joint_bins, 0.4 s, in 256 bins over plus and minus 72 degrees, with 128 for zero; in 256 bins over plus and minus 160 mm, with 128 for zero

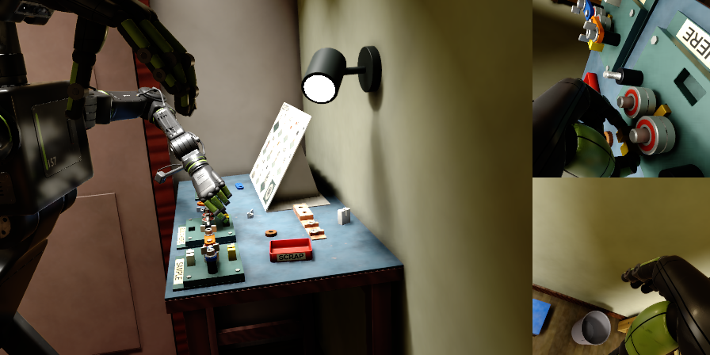R joints 130 75 -88 82 -90 95 -173, 442 -488 417, -1 0 -100, 100 0 -1, 96, tips 15 -12 123, 21 106 124, 4 106 125, -13 107 122, -28 104 102. L joints 76 75 -105 131 44 -28 -11, 396 209 44, 49 11 -87, -21 98 0, 15, tips 15 -25 124, 15 -66 126, 6 -45 63, -10 -43 56, -22 -42 51. Torso joints 444. Base. Camera 613 -960 459, -8 96 -26, 99 6 -8

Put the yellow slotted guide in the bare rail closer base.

128 128 128 128 128 128 128 255 128 128 128 128 128 128 128 128 128 128 128 128 128 128 128 128 128 128 128 128 128 128 52 127 141 130 126 115 130 128 128 128 128 128 128 128 128 128 128 128 128 128
